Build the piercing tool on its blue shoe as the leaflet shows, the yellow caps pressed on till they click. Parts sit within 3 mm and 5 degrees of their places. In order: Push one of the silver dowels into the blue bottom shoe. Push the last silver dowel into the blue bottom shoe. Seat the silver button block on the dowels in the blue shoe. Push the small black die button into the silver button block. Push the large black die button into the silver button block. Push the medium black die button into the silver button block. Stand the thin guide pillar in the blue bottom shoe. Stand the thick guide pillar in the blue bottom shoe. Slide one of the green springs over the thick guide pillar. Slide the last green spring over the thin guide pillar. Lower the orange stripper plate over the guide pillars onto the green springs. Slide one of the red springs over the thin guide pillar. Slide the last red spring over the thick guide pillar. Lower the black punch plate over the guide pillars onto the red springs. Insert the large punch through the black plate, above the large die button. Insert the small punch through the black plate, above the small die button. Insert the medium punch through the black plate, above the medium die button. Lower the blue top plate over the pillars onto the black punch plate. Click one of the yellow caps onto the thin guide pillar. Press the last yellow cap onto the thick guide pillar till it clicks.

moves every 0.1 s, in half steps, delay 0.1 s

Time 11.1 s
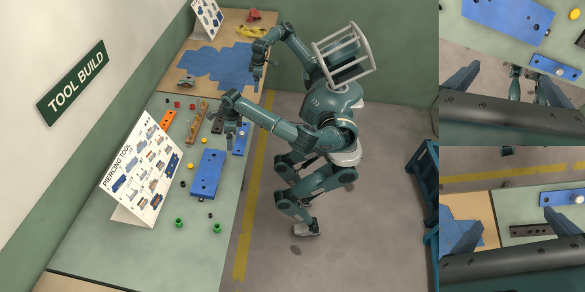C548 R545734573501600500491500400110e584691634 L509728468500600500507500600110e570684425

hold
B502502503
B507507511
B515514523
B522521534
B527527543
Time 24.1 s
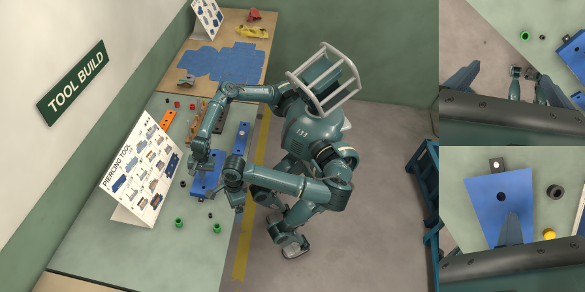C548 R477770448500600500401500514000e505703515 L509728385500600500469500595110e581684369

R499512502503500499500
R500480504500500500525
R497460527497502501500
R498454556496504502500
R495464579494506501500
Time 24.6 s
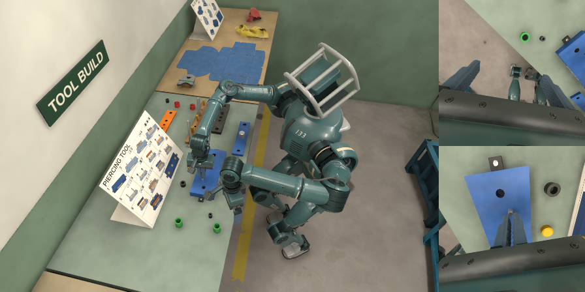C548 R477766451500600500401500514010e505700518 L508728384500600500469500595110e581684369

R493474593494508501500
R493478600494508501500e506476606
R492478602494508501500e513482603
R492478602496508500500e518490602
R493478600496510500500
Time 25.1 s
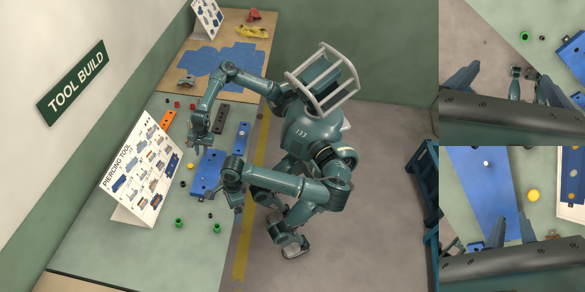C548 R476758476498600494402499521025e506693546 L508728385500600500469500595110e581684369

R492478602494510501500
R492480602494508501500
R492478602494508501500
R493478600496508502500
R492478602497508501500e544516576
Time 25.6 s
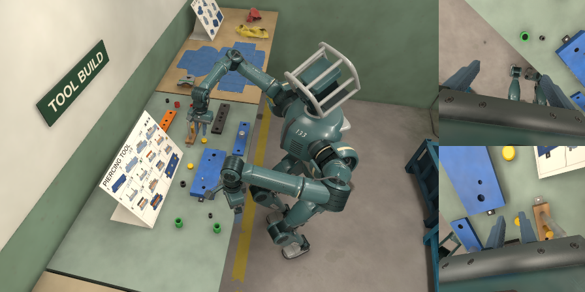C548 R474752503496599488404500529025e514695573 L508728385500600500469500595110e581684369

R492478602496508500500e548520571
R493478600494508501500e546526565
R492478602496508502500
R492478602496510502500
R494478603494510501500
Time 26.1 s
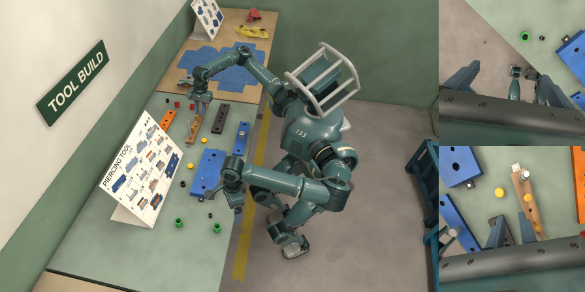C548 R473746531494598484407500536025e527702593 L508728385500600500469500595110e581684369

R494480603494508501500
R492484602496508502500
R493502600496508502500
R493524593496508502500
R494556572496506502500
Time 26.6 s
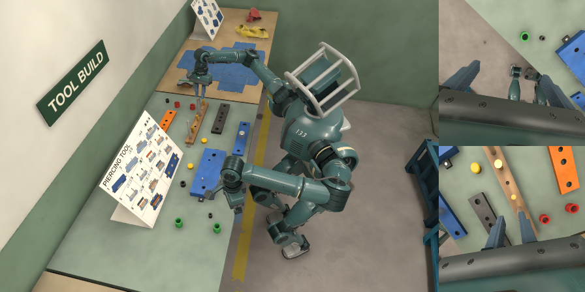C548 R471742559490597479410501544025e538713604 L508728385500600500469500595110e581684369

R496582552499504502500
R497590527500502500500
R499584509
R500562500
R500538500
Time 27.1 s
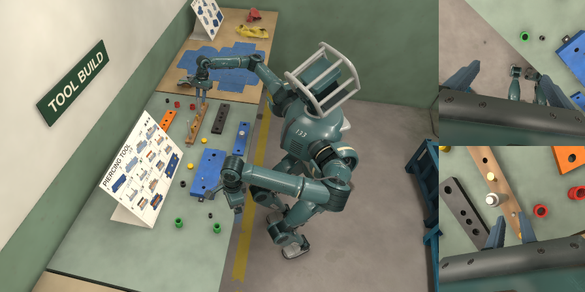C548 R470762571489597477412501547025e545723608 L508728385500600500469500595110e581684369

R500516500
hold
hold
R500506500
R500514500
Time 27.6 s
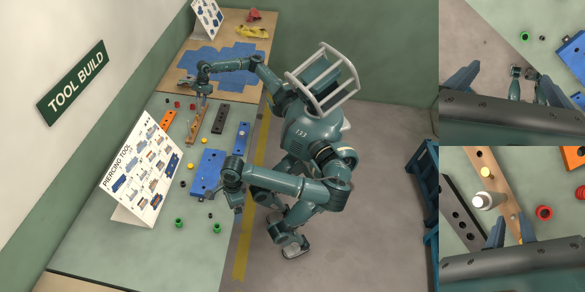C548 R471767571489597477412501547025e546724608 L508728385500600500469500595110e581684369

R500524500
R500532500497500501500
R500530500
R502522501500500500500
R501514498
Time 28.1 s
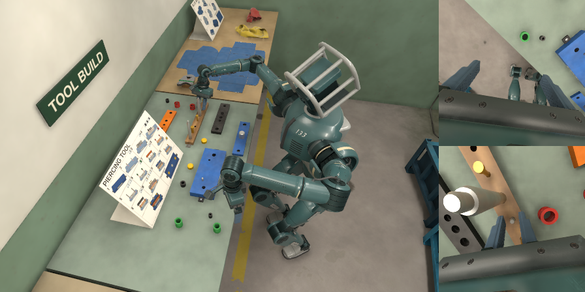C548 R471774571488596476412501547025e547725609 L508728385500600500469500595110e581684369

R499508497
R500504500
hold
R500500500
R498500499500500500475
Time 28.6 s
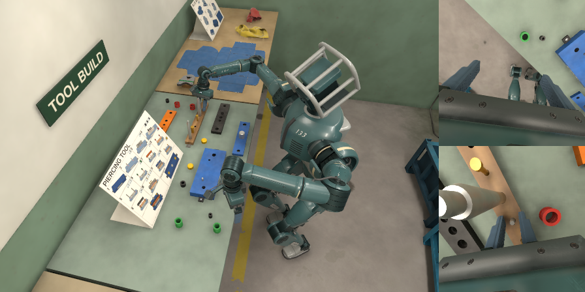C548 R471776571488597476412501547025e547726609 L508728385500600500469500595110e581684369

hold
R500500500
hold
hold
hold
hold
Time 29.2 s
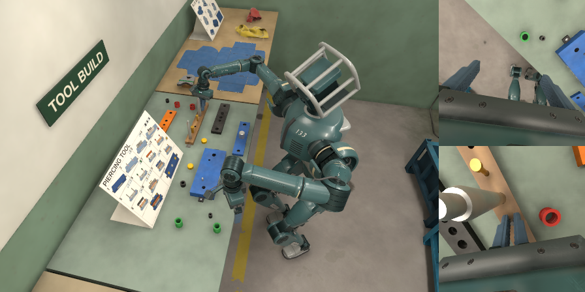C548 R471776571488597477412501547008e547725609 L508728385500600500469500595110e581684369

hold
R500488500
R500472500
R500454500
R502438501
R502418501
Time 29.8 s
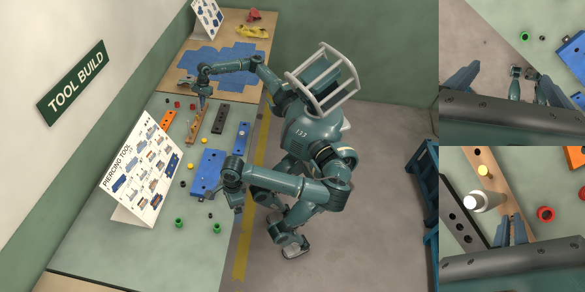C548 R471768571488596477412501547008e547725609 L508728385500600500469500595110e581684369

R500402500
R500396496
R501398487
R506412461
R510432435e474460481
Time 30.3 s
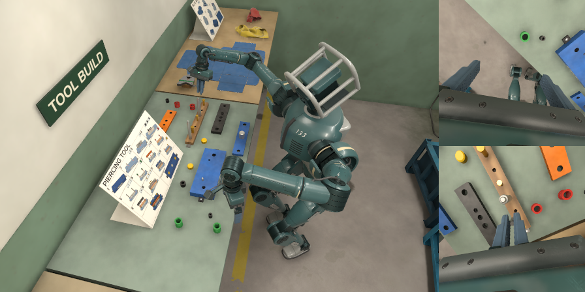C548 R471742569488596476412501547008e542719606 L508728385500600500469500595110e581684369

R513472413e482464484
R514504403
R514524400
R514532400
R514534400
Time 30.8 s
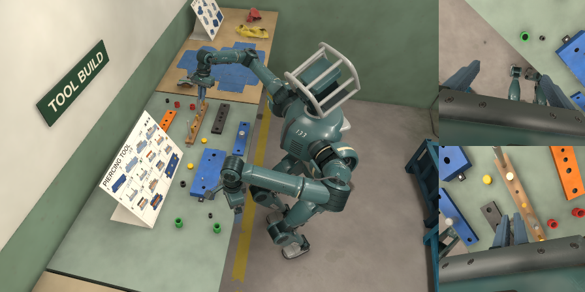C548 R474739545489597477412501547008e536711602 L508728385500600500469500595110e581684369

R515534398
R514534400e465476466
R514534403e464472460
R516532401497498501500e461474454
R514532400e458476447
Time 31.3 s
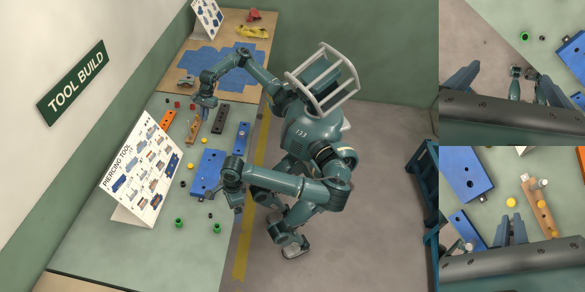C548 R478748517489597477412501547008e526704592 L508728385500600500469500595110e581684369

R514532400
R514534400
R516534401
R514534403
R511538415e468490427
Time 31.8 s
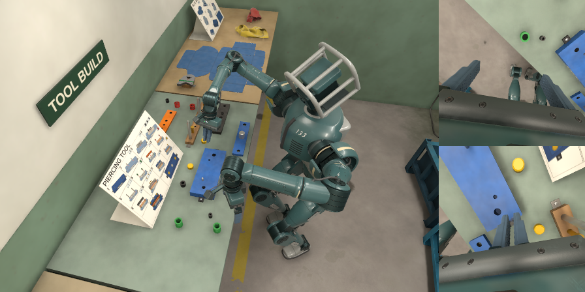C548 R482757490489597477411501546008e513699575 L508728385500600500469500595110e581684369

R511544434
R506540464
R500530488
R498516499498500499500
hold
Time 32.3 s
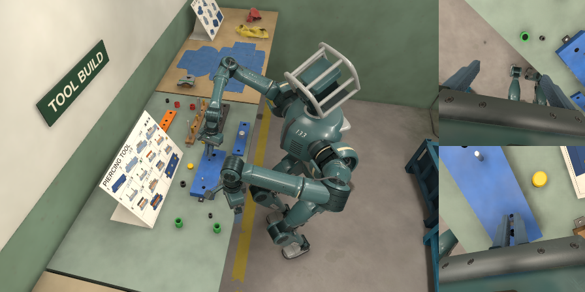C548 R484767478489597477411501547008e507699561 L508728385500600500469500595110e581684369

hold
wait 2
R501504498
R502508494502500501500
R500510493
R499512494
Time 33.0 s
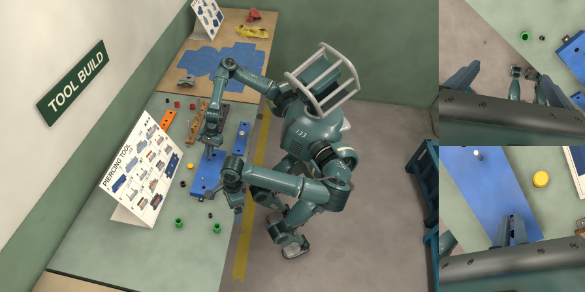C548 R484768477489597477411501547008e507700561 L508728385500600500469500595110e581684369

R501514498
R502514501
R501516503
R501520503501500498500
hold
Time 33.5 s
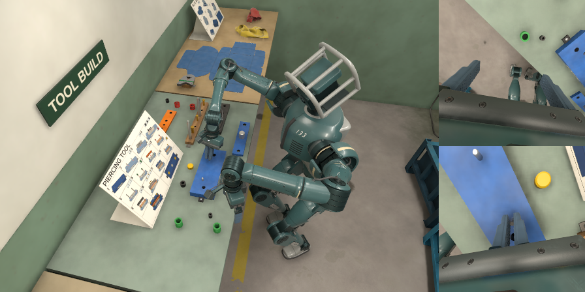C548 R484770477488596476411500547008e506701560 L508728385500600500469500595110e581684369

hold
R500510500501500498510
R500500500500500500509
R500484500
R500468500504500498500
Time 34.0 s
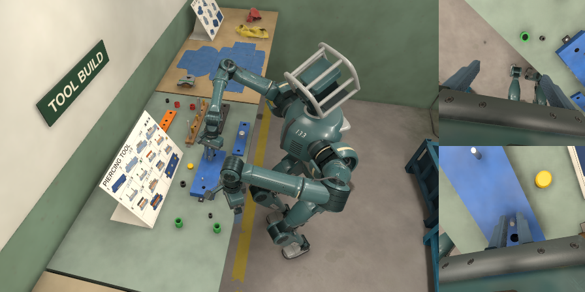C548 R483770477488596476411500547017e506701560 L508728385500600500469500595110e581685369

R502478504520500491500
R503494507534500484500
R503498507532500483500
R502498504522502488482
R501498503510502495500
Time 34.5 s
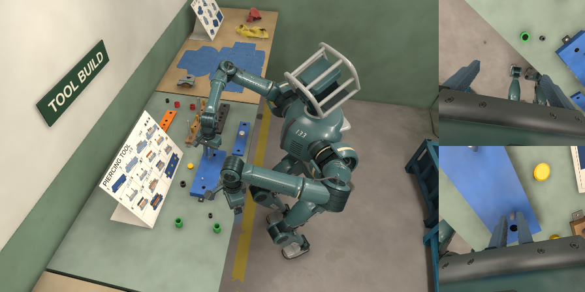C548 R484766478499600497412501547017e505698551 L508728385500600500469500595110e581684369

hold
hold
R500502500
R500506500
R500512500
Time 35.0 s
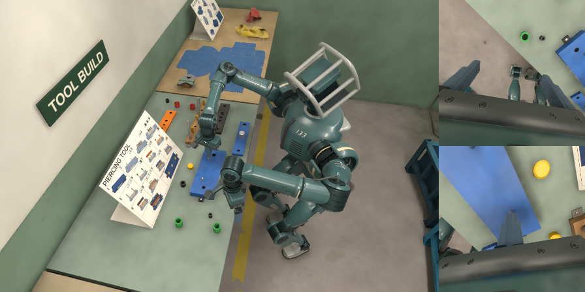C548 R484766478500600500412500547000e504697548 L508728385500600500469500595110e581684369

R500516500501500498500
R501518503e499500494
R501524503
R501532506503498499500
R501538506504500498500
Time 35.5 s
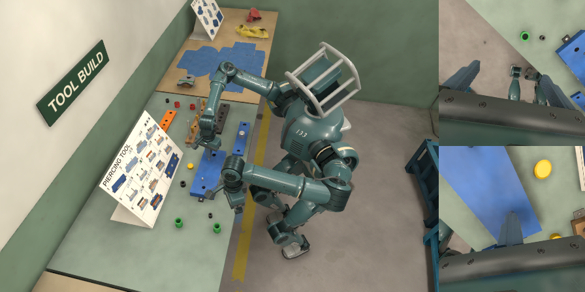C548 R484768478500600500412500547000e504697548 L508728385500600500469500595110e581684369

R501544506
R500548507503500495500
R502550508
hold
R502544508
hold
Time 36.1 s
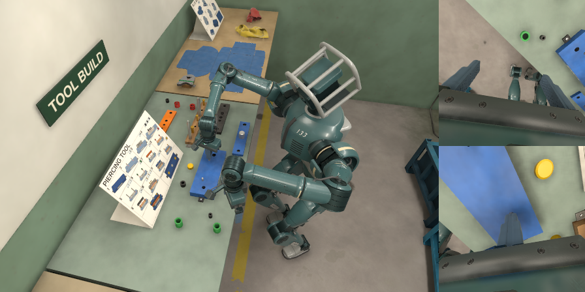C548 R484770478500600500412500547000e504699547 L508728385500600500469500595110e581684369

hold
R501512503503500499500
R500482500500500500540
R500466500500500500540
R503464499500500500540
R501482498500500500540
R498496499500500500540
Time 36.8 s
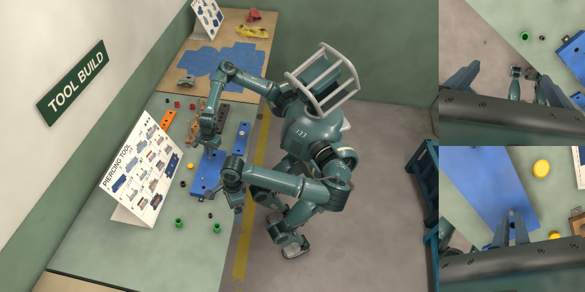C548 R484764478500600500412500547015e505696548 L508728385500600500469500595110e581684370

R500500500500500500540
R500500500500500500540
R500500500500500500533
hold
hold
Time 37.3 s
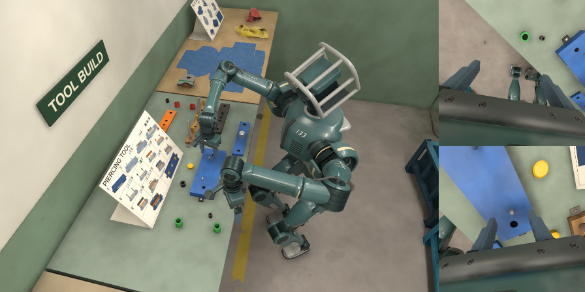C548 R484764478501600500412500547060e505696548 L508728385500600500469500595110e581684369

hold
hold
hold
B502500508
B507500521
B513501535
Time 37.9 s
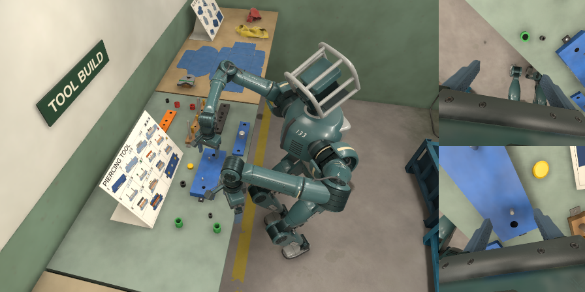C548 R484764477500600500412501547075e504696547 L508728384500600500468500595110e582684369

B518502548
B521503558
B523503567
B524503570
B525503572
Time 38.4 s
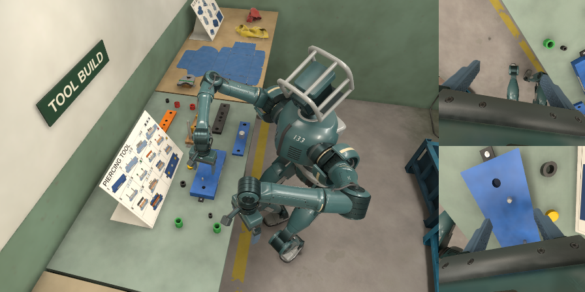C548 R479764450501600500404501529075e486696522 L521728363500600500450500587110e596684362

B525503570
B523503566
B520503557
B516502546
B512501533
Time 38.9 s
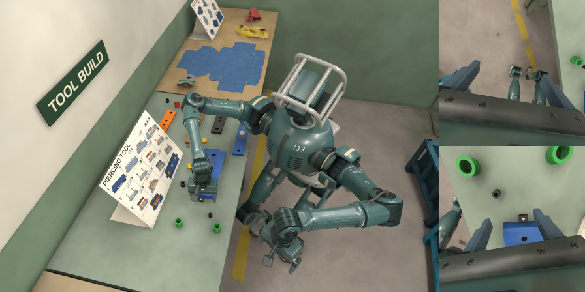C548 R481764412501600500400501504075e469696484 L543728339500600500430499571110e616684358

R499500502 B507500519
hold
hold
hold
hold
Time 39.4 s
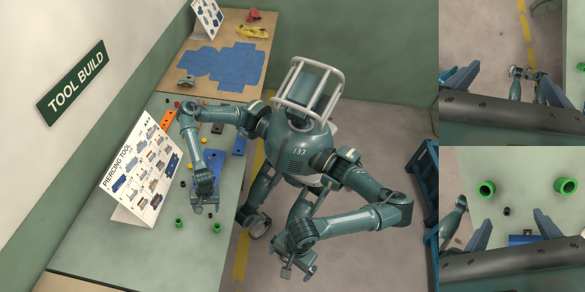C548 R483764403500600500400500497075e466696474 L550728334500600500425500567110e621684357

hold
R500498500 L500498500
R500486500e500486500 L500486500e500486500
R500468500e500468500 L500468500e500468500
R500456500e500458500 L500454500e500458500
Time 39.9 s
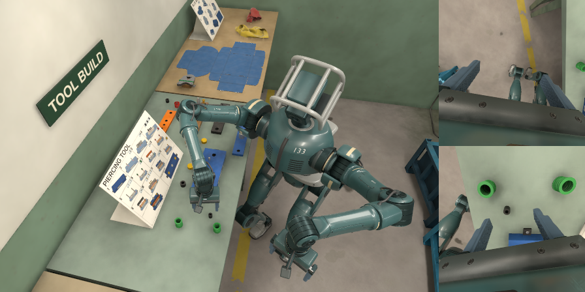C548 R483761403500600500400500497075e466695474 L550726334500600500425500567110e621683358

R500450500e502456501 L500450500e499456502
R500452500e502456501 L500452500e499458502
R500458500e500460500 L500458500e500460500
R500464500e498462499 L500464500e501462498
R500474500e498464499 L500476500e504464498
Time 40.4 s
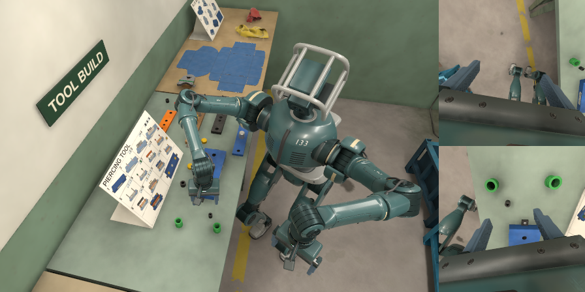C548 R483749403500600500400500497075e466683474 L550713334500600500425500567110e621671358

L500490500
hold
hold
hold
hold
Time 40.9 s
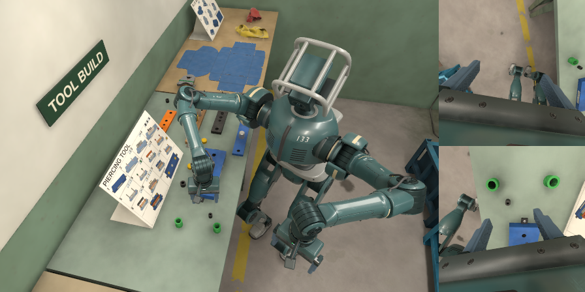C548 R483747403501600500400501497075e466679474 L550711334500600500425500567110e621667357

R495498511
R489496529500502500500
R479494555
R468492579500504500500
R462492594500504500500
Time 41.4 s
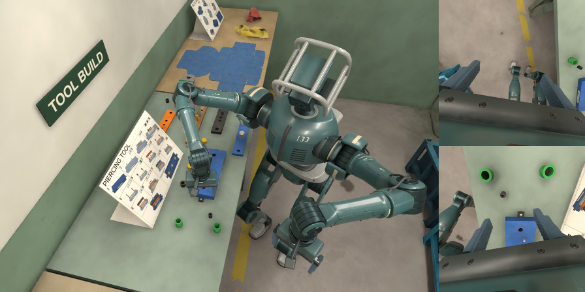C548 R480746412500600500400500498075e464679481 L550711334500600500425500567110e621667357

R460490600502504501500
R458490604502506501500e492512609
R458490604e500518612
R460490605500504500500
R460490605502506501500
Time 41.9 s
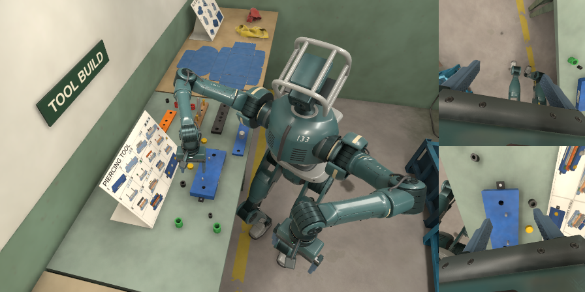C548 R469743440500600500400500502075e461682511 L550711334500600500425500567110e621667357

R457488605503506499500
R457490605503506499500
R459490606
R459490606502504501500
R460490607502506501500
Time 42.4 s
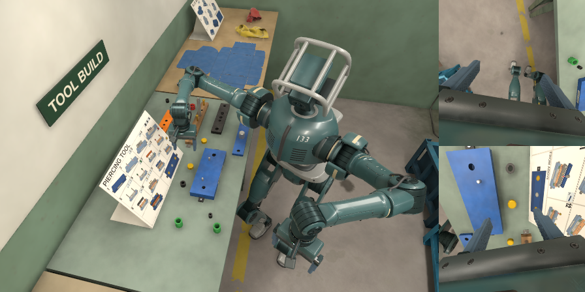C548 R459741468501600499400501507075e467697539 L550711334500600500425500567110e621667357

R464492605503506499500
R468494591503504499500
R474496574502504501500
R478498564
R477498573503502499500e535510534
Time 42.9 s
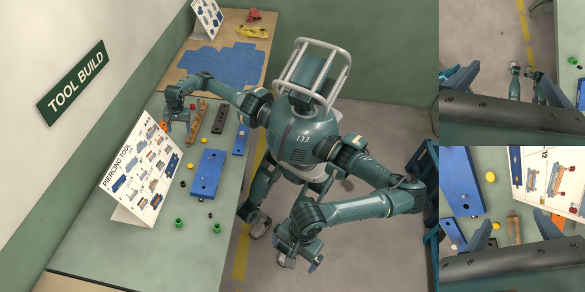C548 R451739493501600499401501511075e478714554 L550711334500600500425500567110e621667357

R473498587501504498500e545496541
R468502598e551492542
R463506602500504500500e552490540
R453514596502504501500e543478532
R441524586502504501500e524472518
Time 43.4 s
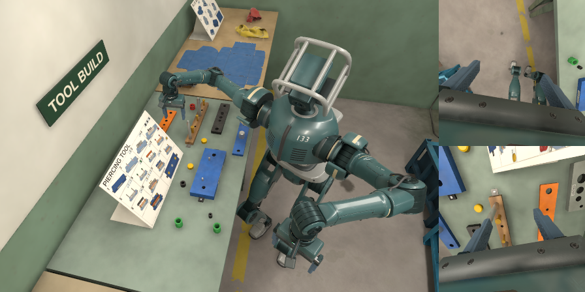C548 R443740518501600500401501515075e490715564 L550711334500600500425500567110e621667357

R427536570e506468506
R417546556
R410552540
R408558525
R409560513
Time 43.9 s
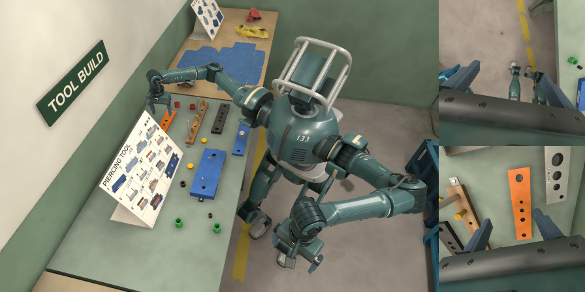C548 R422751535501600500401501516075e490708564 L550711334500600500425500567110e621667357

R412556501
R420550492
R434540484
R443534478
R447530471
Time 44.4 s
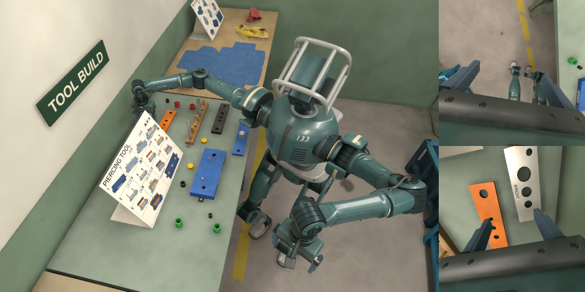C548 R401764535501600501401501516075e474708551 L550711334500600500425500567110e621667357

R454526471
R465520477500502500500
R480510487
R493504493
hold
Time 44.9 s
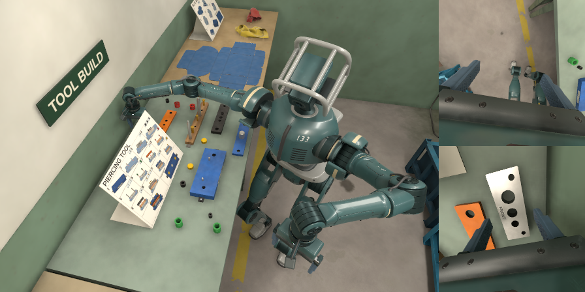C548 R391769530501600500401501517075e465710537 L550711334500600500425500567110e621667357

R500500500
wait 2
R500508500
R499516502499498502500
R499528502
R499536502
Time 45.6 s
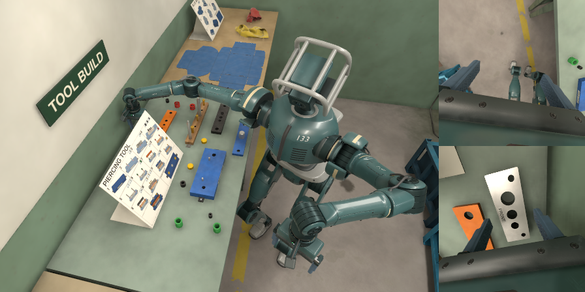C548 R391771530500600500401500516075e465710537 L550711334500600500425500567110e621667357

R500536500
R500528500
R500518500
R498512499
hold
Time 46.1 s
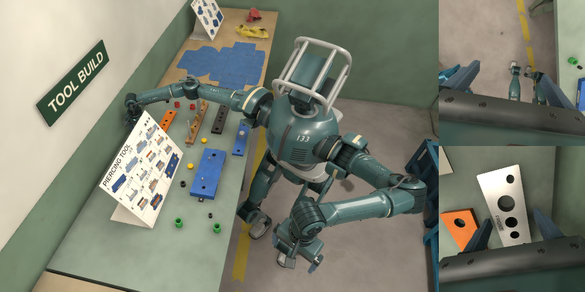C548 R391779530500600500401500516075e465712536 L550711334500600500425500567110e621667357

hold
R502500501500500500460
R502500501500500500460
R500500500500500500460
R500500500500500500460
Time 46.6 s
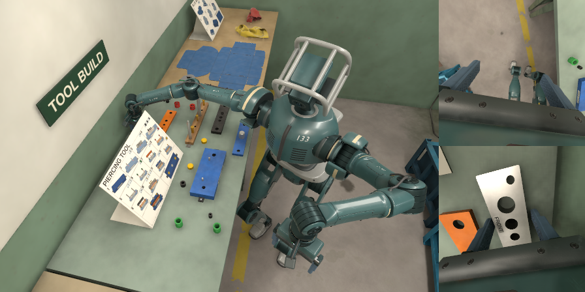C548 R391779530500600500401500516062e465712536 L550711334500600500425500567110e621667357

R498498499499500502460
R498498499499500502490
R498498499499500502490
R498498499499500502490
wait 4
R498490499
R500476500
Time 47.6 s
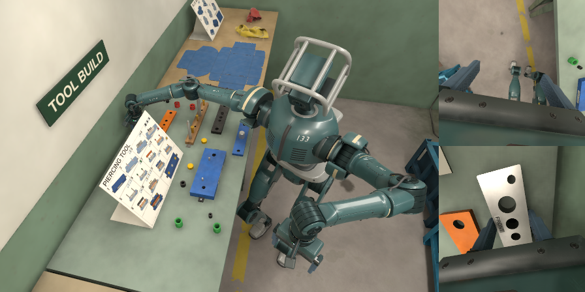C548 R391779530500600500401500516056e465712536 L550711334500600500425500567110e621667357

R503450502
R511430505
R537418516
R563420528
R580426534500500500500
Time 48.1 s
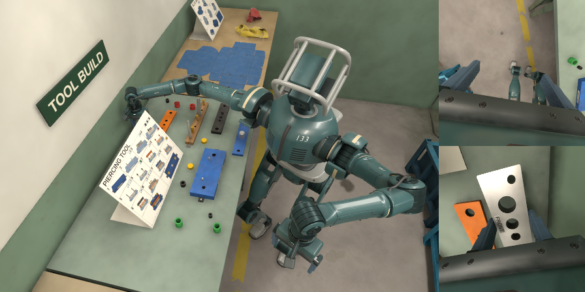C548 R394768531500600500401500516056e468709543 L550711334500600500425500567110e621667357

R587428531e568498576
R590428522e567504566
R592430509e564508555
R594432491500502500500
R592434475e551490535 Le498500499
